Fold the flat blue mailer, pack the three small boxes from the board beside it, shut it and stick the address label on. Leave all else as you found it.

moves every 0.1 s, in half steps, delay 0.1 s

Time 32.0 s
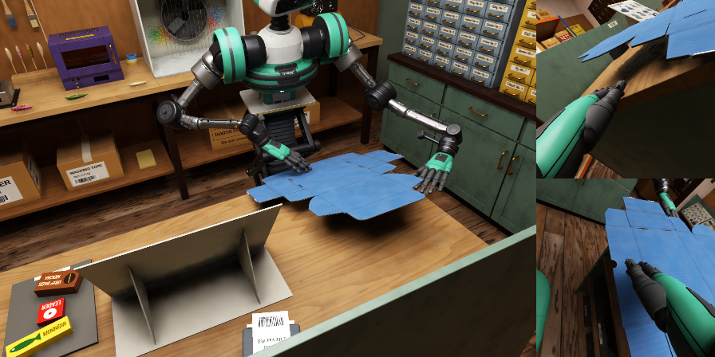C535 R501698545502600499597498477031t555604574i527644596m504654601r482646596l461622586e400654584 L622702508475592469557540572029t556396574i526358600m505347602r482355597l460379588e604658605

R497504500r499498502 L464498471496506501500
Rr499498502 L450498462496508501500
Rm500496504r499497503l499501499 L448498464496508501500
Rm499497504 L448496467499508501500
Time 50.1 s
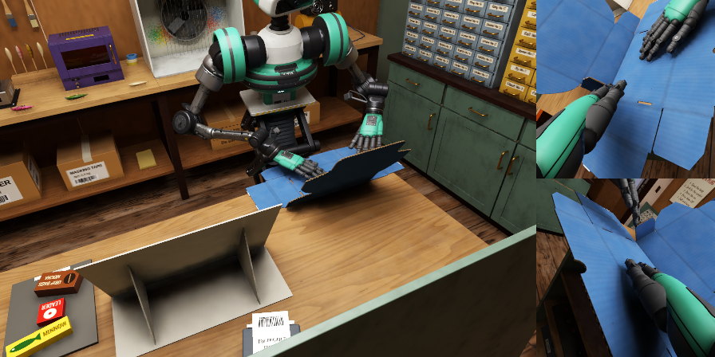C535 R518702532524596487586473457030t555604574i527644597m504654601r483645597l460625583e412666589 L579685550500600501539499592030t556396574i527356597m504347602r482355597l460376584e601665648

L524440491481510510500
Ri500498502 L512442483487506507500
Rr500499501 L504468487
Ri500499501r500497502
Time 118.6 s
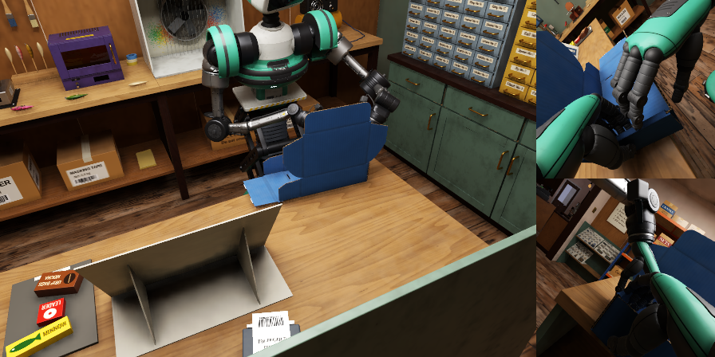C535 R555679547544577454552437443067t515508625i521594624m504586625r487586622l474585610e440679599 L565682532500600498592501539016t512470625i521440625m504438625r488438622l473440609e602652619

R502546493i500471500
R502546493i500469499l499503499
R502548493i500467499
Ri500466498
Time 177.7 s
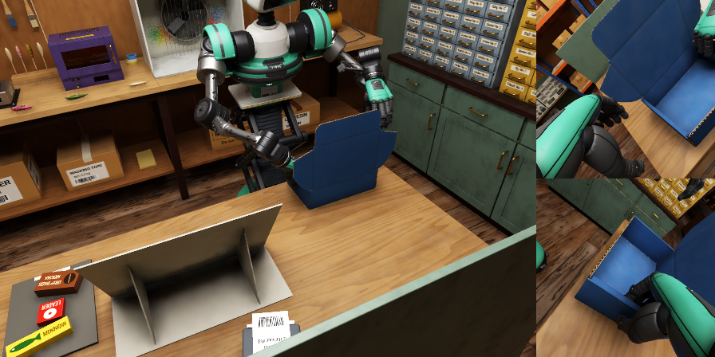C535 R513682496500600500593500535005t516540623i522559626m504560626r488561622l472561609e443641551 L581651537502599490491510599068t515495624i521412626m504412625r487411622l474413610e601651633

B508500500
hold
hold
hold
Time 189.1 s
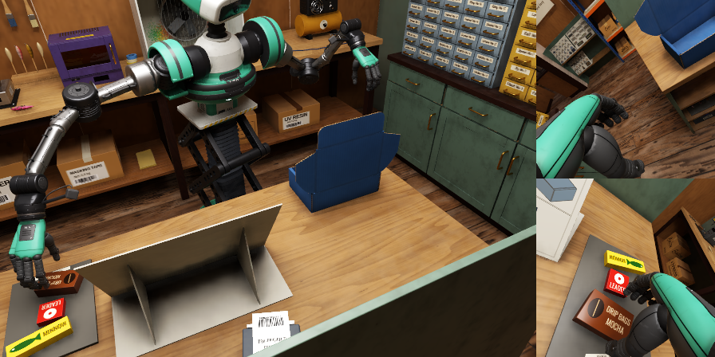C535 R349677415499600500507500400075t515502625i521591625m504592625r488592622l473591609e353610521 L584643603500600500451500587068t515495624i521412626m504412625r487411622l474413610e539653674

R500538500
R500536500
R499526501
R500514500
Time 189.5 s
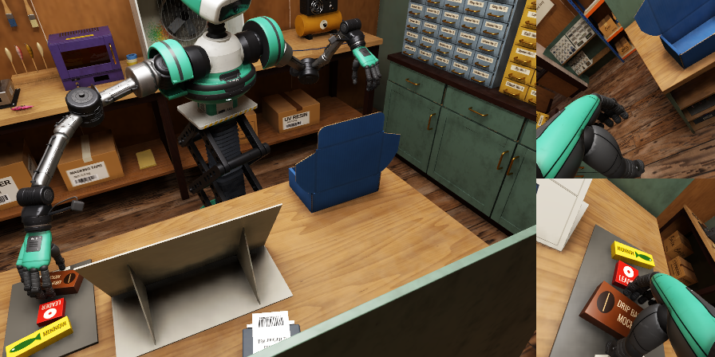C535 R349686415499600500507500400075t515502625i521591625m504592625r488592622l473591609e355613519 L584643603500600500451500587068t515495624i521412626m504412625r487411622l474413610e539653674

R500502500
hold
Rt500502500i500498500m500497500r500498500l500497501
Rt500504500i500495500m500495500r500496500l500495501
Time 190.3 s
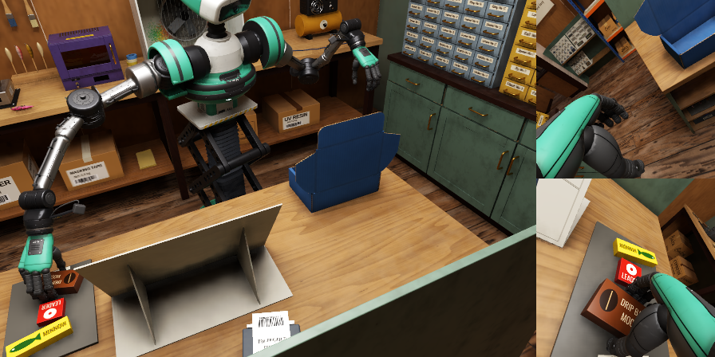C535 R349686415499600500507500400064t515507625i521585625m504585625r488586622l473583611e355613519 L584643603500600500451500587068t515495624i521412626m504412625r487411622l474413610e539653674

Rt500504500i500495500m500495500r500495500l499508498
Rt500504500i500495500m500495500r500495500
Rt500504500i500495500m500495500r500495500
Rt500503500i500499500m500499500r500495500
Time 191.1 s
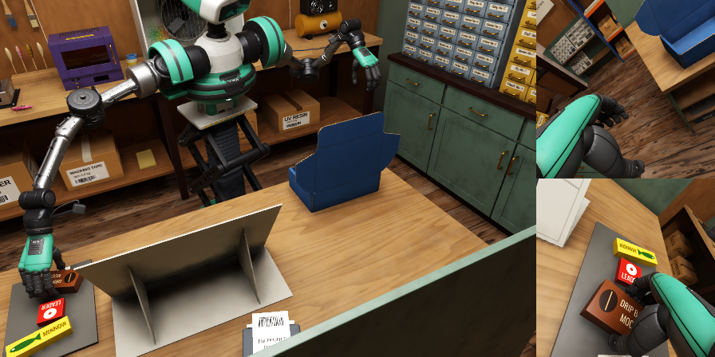C535 R349686415499600500507500400054t516511624i521580625m504580625r488579622l472590609e355613519 L584643603500600500451500587068t515495624i521412626m504412625r487411622l474413610e539653674

Rm500494499r500497499
Rt500515499
Rl500498500
R500496500
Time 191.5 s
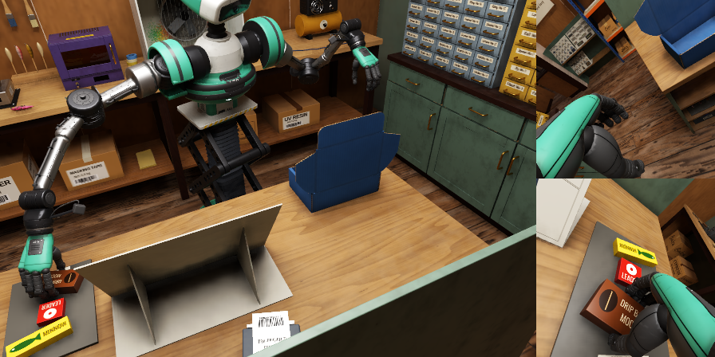C535 R349686415499600500507500400053t516511624i521579625m504579625r487578622l472589609e355613519 L584643603500600500451500587068t515495624i521412626m504412625r487411622l474413610e539653674

R500480500
R500462500
R501446501t499515498m500496499r500498500l500499500
R501436501
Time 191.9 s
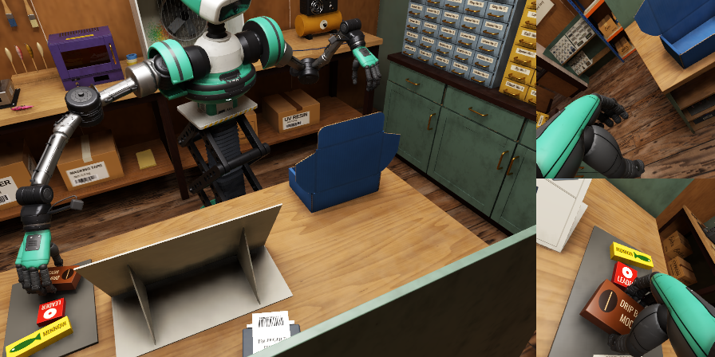C535 R350680415499600500507500400053t516511624i521579625m504579625r487578621l473587609e353611520 L584643603500600501451500587068t515495624i521412626m504412625r487411622l474413610e539653674

R504422501501500501500
R514416503503500503500l500499500
R538426511510498510500
R560438519517494517500
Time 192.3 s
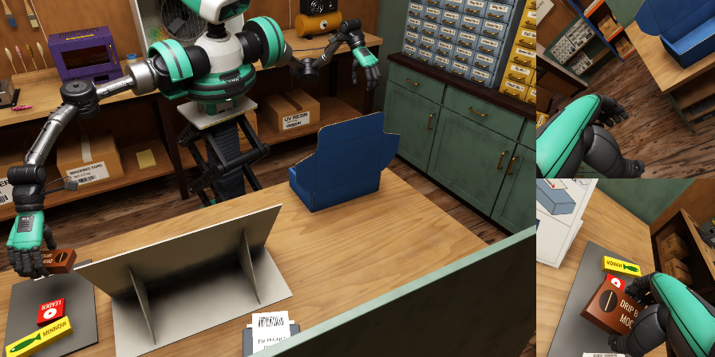C535 R353664416495600502508503400053t515511624i521579625m504579625r487579622l473585609e351606523 L584643603500600500451500587068t515495624i521412626m504412625r487411622l474413610e539653674

R575442523521492522500
R570446521519494523500l500499500
R546466514
R518488505506498506500
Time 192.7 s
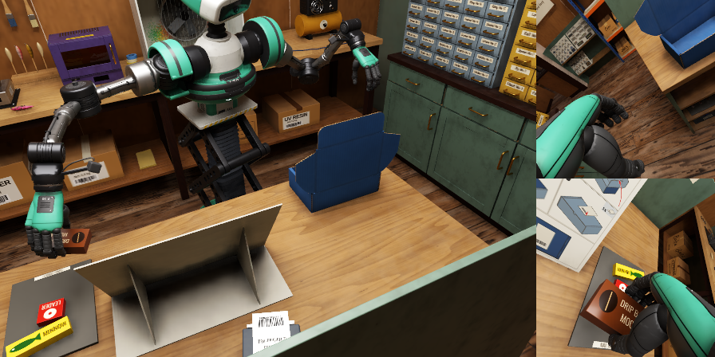C535 R364654421482597513510515402053t515511624i521579625m504579625r487579622l473585609e353607521 L584643603500600501451500587068t515495624i521412626m504412625r487411622l474413610e539653674

hold
hold
R541502522500498497500m501495499l500499500
R583502545499496496500
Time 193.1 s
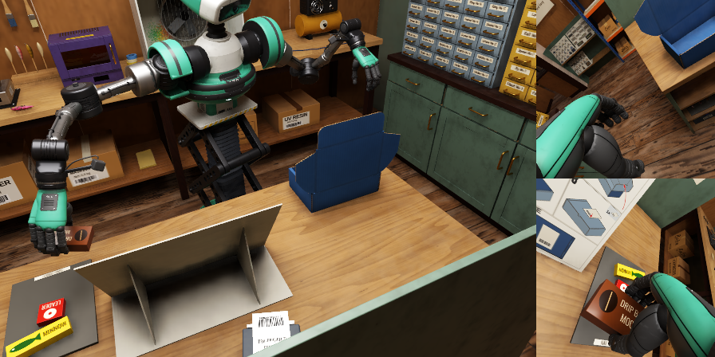C535 R368654422481597514511516402053t515511624i521579625m504579625r487579622l473584609e353607521 L584643603500600501451500587068t515495624i521412626m504412625r487411622l474413610e539653674

R601502558499496496500
R598502558499496496500
R598504556500496494500
R599504554
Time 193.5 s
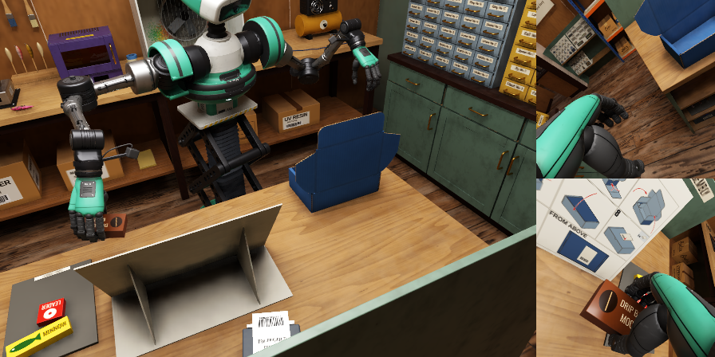C535 R389655434483598512514514402053t515511624i521579625m504579625r487579622l473583609e349603525 L584643603500600500451500587068t515495624i521412626m504412625r487411622l474413610e539653674

R599502554501496496500
R601502556500496494500
R598504556500496494500
R598504556499496496500
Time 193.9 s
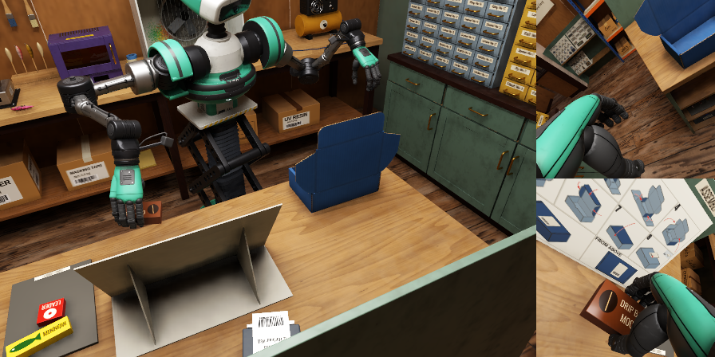C535 R409655446486598511517513402053t515511624i521579625m504579625r487579622l473583609e350604524 L584643603500600501451500587068t515495624i521412626m504412625r487411622l474413610e539653674

R598502556499496496500
R598502556500496494500
R598502556501496496500
R599502554500496497500e537524464
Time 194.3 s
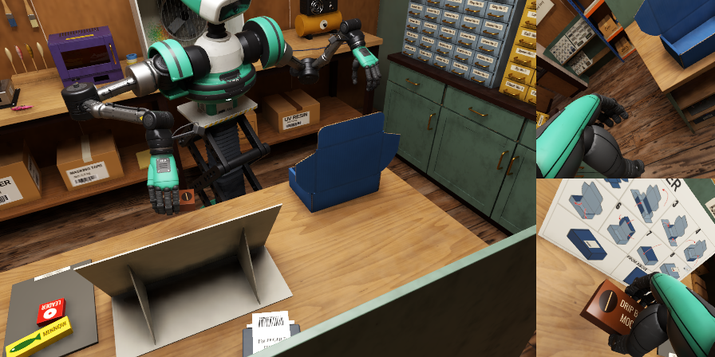C535 R430656457489599510520512403053t515511624i521579625m504579625r487579622l473583609e355609518 L584643603500600501451500587068t515495624i521412626m504412625r487411622l474413610e539653674

R599502554499494496500
R599502554499494496500
R598506556501496496500
R598502556499496496500
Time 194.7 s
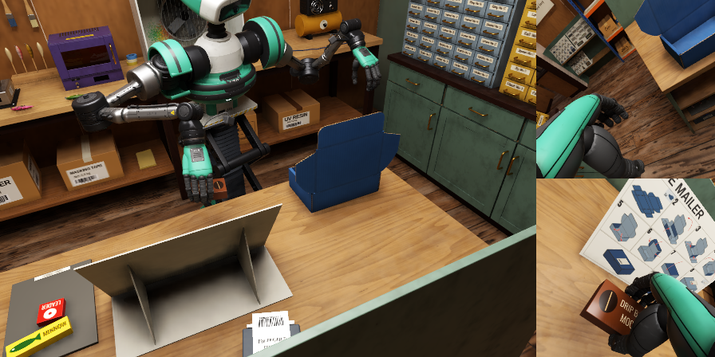C535 R450657469491599509524511403053t515511624i521579625m504579625r487579622l473583609e366615510 L584643603500600501451500587068t515495624i521412626m504412625r487411622l474413610e539653674

R598502556499496496500
R599502557499496496500
R598502556499496496500
R598504556499496496500
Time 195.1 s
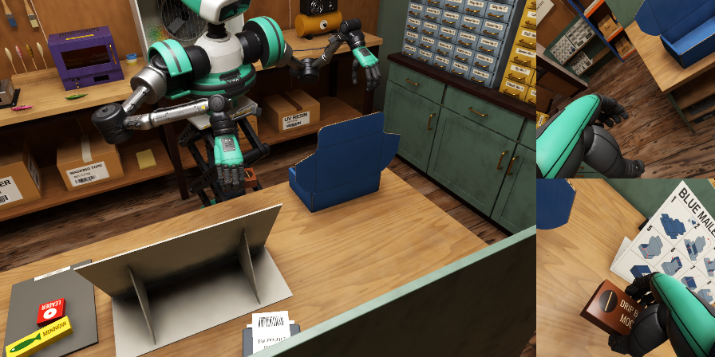C535 R469657479494599508526509404053t515511624i521579625m504579625r487579622l473583609e378620505 L584643603500600501451500587068t515495624i521412626m504412625r487411622l474413610e539653674

R598504556499496496500e591520482
R598502556499496496500e595514486
R598502556499494496500e596514493
R592504553499496496500e591514499
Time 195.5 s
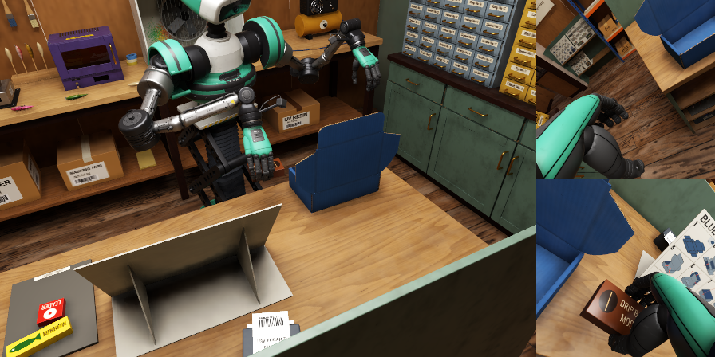C535 R489658490496600507529508405053t515511624i521579625m504579625r487579622l473583609e397625501 L584643603500600501451500587068t515495624i521412626m504412625r487411622l474413610e539652674

R557500534499498496500
R521500513
hold
hold
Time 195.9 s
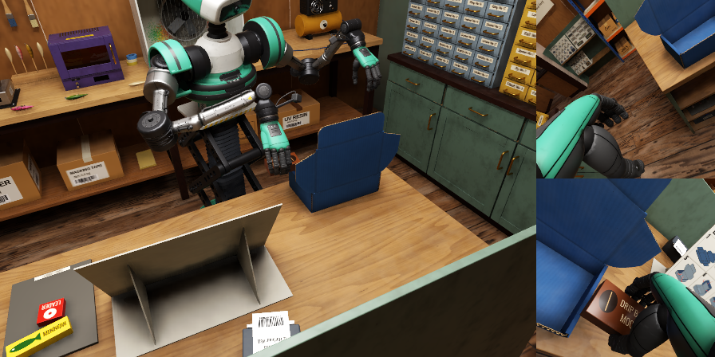C535 R499659496498600506531507405053t515511624i521579625m504579625r487579622l473583609e410627501 L584643603500600501451500587068t515495624i521412626m504412625r487411622l474413610e539653674

hold
hold
R537502506497498500500
R573504513496496499500
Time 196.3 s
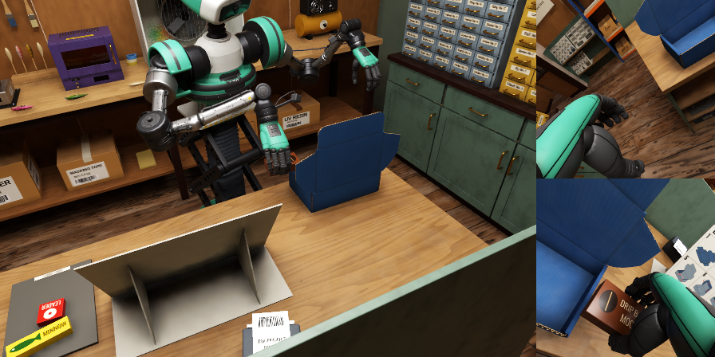C535 R502659496498600506531506405053t515511624i521579625m504579625r487579622l473583609e412627501 L584643603500600500451500587068t515495624i521412626m504412625r487411622l474413610e539653674

R594506517496494499500
R596508516494496500500
R593508516493496498500
R590508516493496498500e579488527
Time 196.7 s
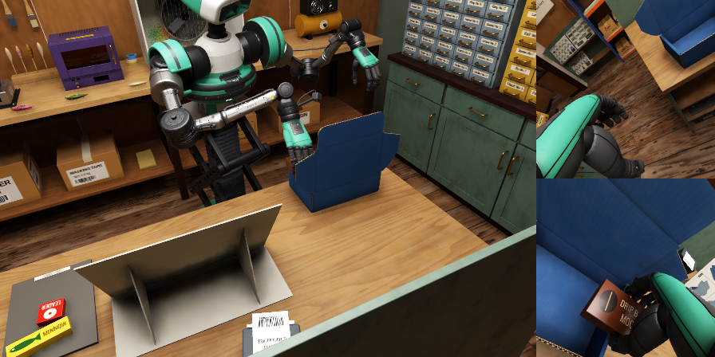C535 R521661500498600502535503406053t515511624i521579625m504579625r487579622l473583609e431627505 L584643603500600501451500587068t515495624i521412626m504412625r487411622l474413610e539653674

R576518513496496499500
R558530508496496499500
R531552501
R513566496
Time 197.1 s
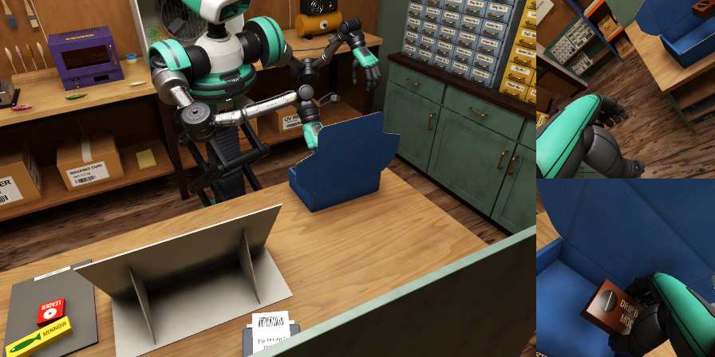C535 R533665501498600500537501407053t515511624i521579625m504579625r487579622l473583609e440626510 L584643603500600501451500587068t515495624i521412626m504412625r487411622l474413610e539653674

R502574493
R500574494i499492499m499495499r501497499l500499500
R501562496
R501546499e500512506
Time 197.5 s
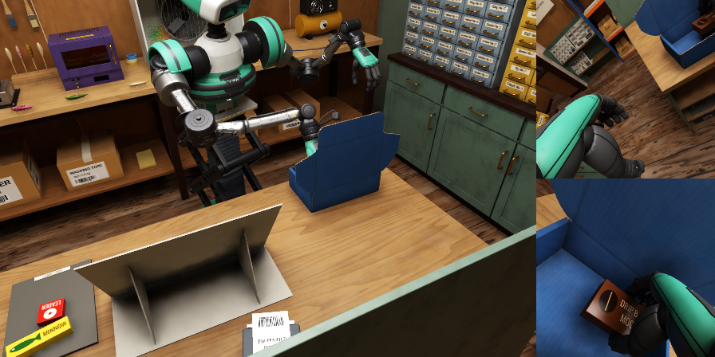C535 R534682500498600500537500407053t515511624i521579625m503579625r488578621l473583609e440634513 L584643603500600501451500587068t515495624i521412626m504412625r487411622l474413610e539653674

R500536500
R499530499
R497520500
hold
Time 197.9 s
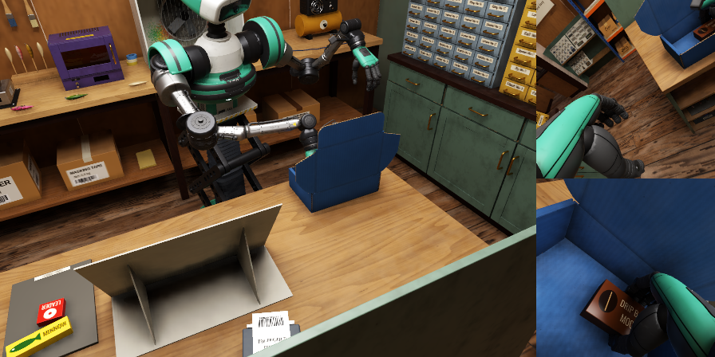C535 R534688500499600500537500407053t515511624i521579625m503579625r488578621l473582609e440636514 L584643603500600500451500587068t515495624i521412626m504412625r487411622l474413610e539653674

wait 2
Rt500508500i500496500m500498500r500499500
Rt500499500i500499500m500499500r500499500
Ri500501500m500501500r500501500l500501500
Rt500499500i500502500m500502500r500502500l500502500
Rt500499500i500502500m500503500r500503500l500503500
Rt500498500i500503500m500503500r500503500l500503500
R500500500t500493500i500510500m500509500r500510500l500507499
Rt500494500i500511500
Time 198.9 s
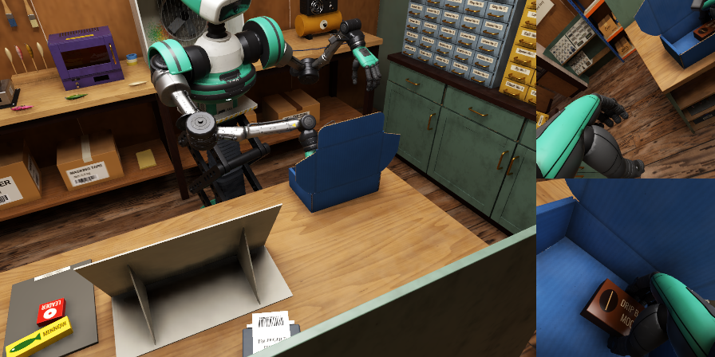C535 R534688500499600500537500407060t515508624i521582625m503583625r488582621l473586609e440636513 L584643603500600500451500587068t515495624i521412626m504412625r487411622l474413610e539653674

Rt500496500i500510500m501507500r500507500
Ri500503500m501504500l500501500
Ri500498500m501503500l500501500
Rt500501500
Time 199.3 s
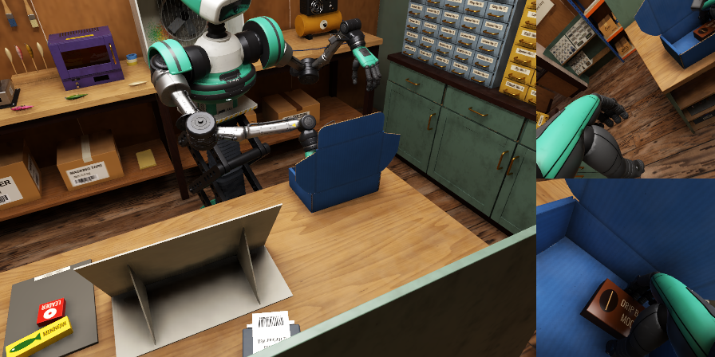C535 R534688500499600500537500407074t515503624i521593625m504590625r488591621l473592608e440636514 L584643603500600500451500587068t515495624i521412626m504412625r487411622l474413610e539653674

R500486500
R500460500
R499428501
R497402506m500499500
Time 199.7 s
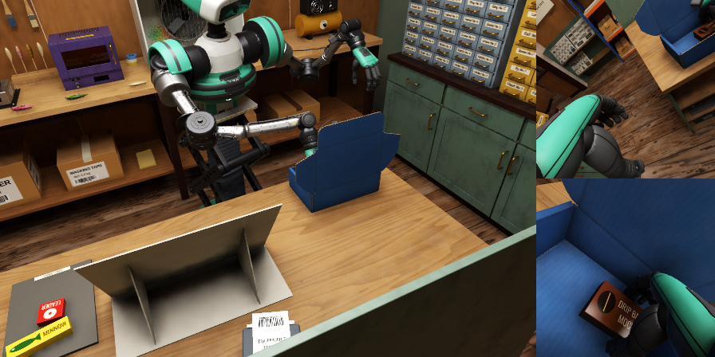C535 R534683500499600500537500407073t515503624i521591625m504592625r488591621l473593608e440633512 L584643603500600500451500587068t515495624i521412626m504412625r487411622l474413610e539653674

R487396507e496458482
R470408504501502501500e483462477
R442436495504504501500e458478471
R413468484507506502500e427496468
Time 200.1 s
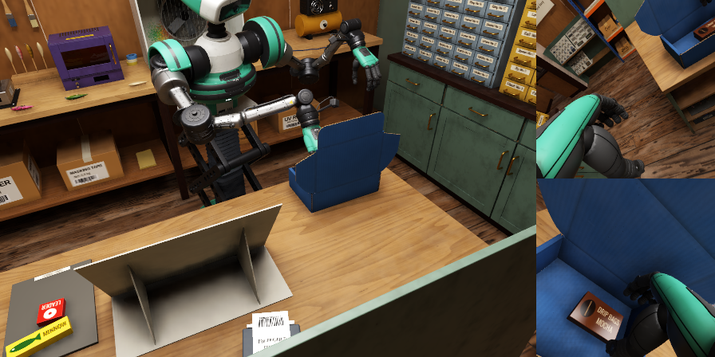C535 R530663501499600500536500407072t515503624i521591625m504591625r488591621l473593608e436626508 L584643603500600500451500587068t515495624i521412626m504412625r487411622l474413610e539653674

R392488477507506502500
R383494477508506503500
R387494470507510504500
R396490453504518501500
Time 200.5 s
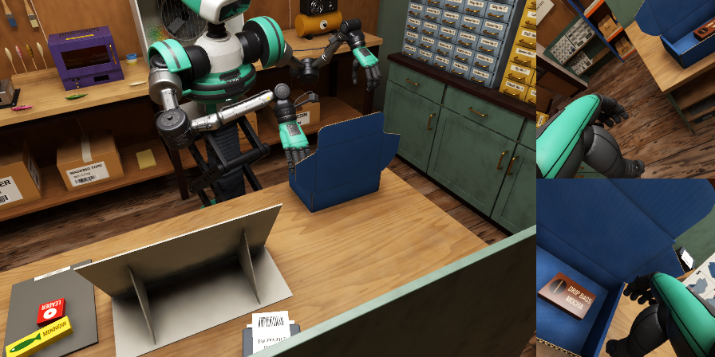C535 R508660497498600505532505405072t515503624i521591625m504591625r488591621l473593608e416628502 L584643603500600500451500587068t515495624i521412626m504412625r487411622l474413610e539653674

R405488436503524500500e414488491
R408486428504528499500e419482494
R409484423501530499500e425482500
R411484422501530499500e431484503
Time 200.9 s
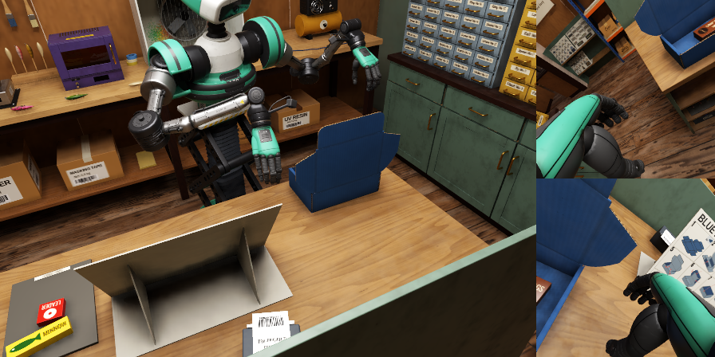C535 R488657483501600507515507401072t515503624i521591625m504591625r488591621l473593608e398625501 L584643603500600500451500587068t515495624i521412626m504412625r487411622l474413610e539653674

R412484423501528499500e435482507
R411484425501530499500
R411482425500530497500
R411486425499530499500
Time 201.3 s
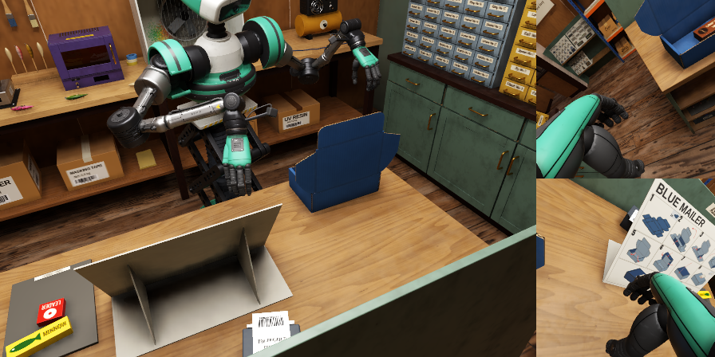C535 R472654469503600507497507400072t515503624i521591625m504591625r488591621l473593608e388622502 L584643603500600500451500587068t515495624i521412626m504412625r487411622l474413610e539652674

R412486423499530499500
R414484425500528497500
R414484425501528499500
R411484425501530499500e470480509
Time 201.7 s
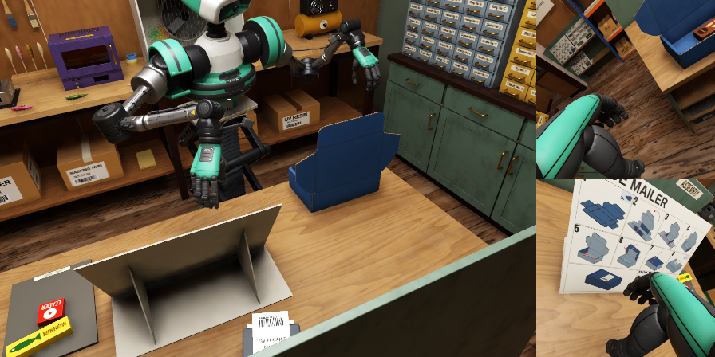C535 R454651453507600506476508403072t515503624i521591625m504591625r488591621l473593608e378619505 L584643603500600500451500587068t515495624i521412626m504412625r487411622l474413610e539652674

R411482425500530497500
R411482425499530499500
R414484425499530499500
R412484426499530499500
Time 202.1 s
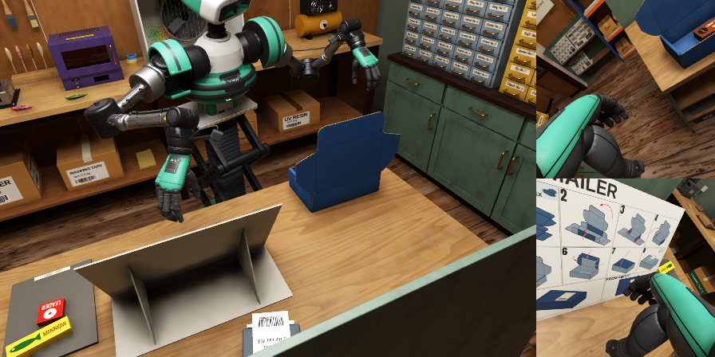C535 R436648438510599506456510411072t515503624i521591625m504591625r488591621l473593608e374616506 L584643603500600500451500587068t515495624i521412626m504412625r487411622l474413610e539653674

R430486442499522499500
R464494471
R493498493
R501498501499502501500
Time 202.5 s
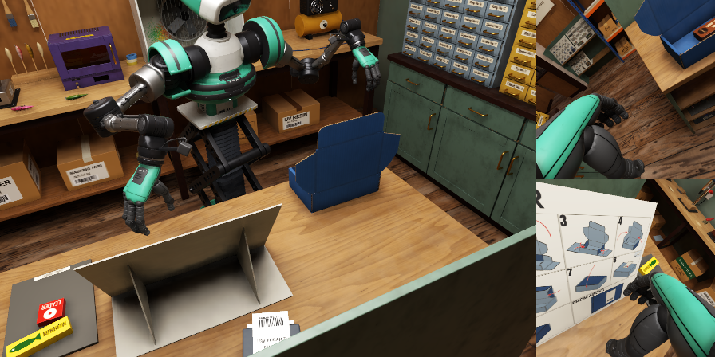C535 R422645426512599504443510418072t515503624i521591625m504591625r488591621l473593608e374615506 L584643603500600500451500587068t515495624i521412626m504412625r487411622l474413610e539653674

hold
R501500501500500500500
B502496496
R500500500 B507486484
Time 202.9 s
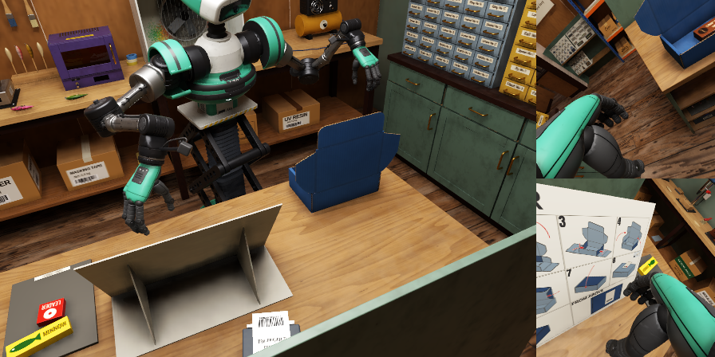C535 R422645426512599504443510419072t515503624i521591625m504591625r488591621l473593608e374615506 L584643603500600500451500587068t515495624i521412626m504412625r487411622l474413610e539653673

B514472468
B519459455
B522452447
B522451445
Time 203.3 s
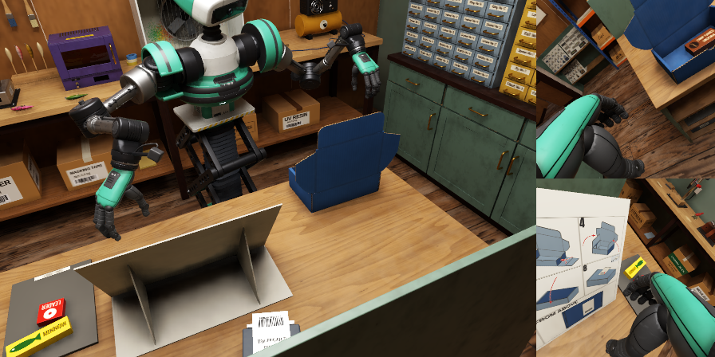C535 R397645416512599502435509425072t515503624i521591625m504591625r488591621l473593608e353615500 L576644577500600500460500592068t515495624i521412626m504412625r487411622l474413610e537653647

B520456450
B516466462
B510480477
hold
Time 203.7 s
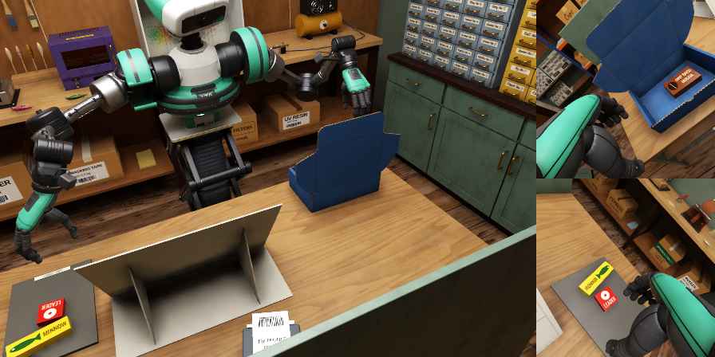C535 R362646407513599501426511434072t515503624i521591625m504591625r488591621l473593608e333615497 L560643543501600501473499596068t515495624i521412626m504412625r487411622l474413610e532652622

hold
hold
hold
hold
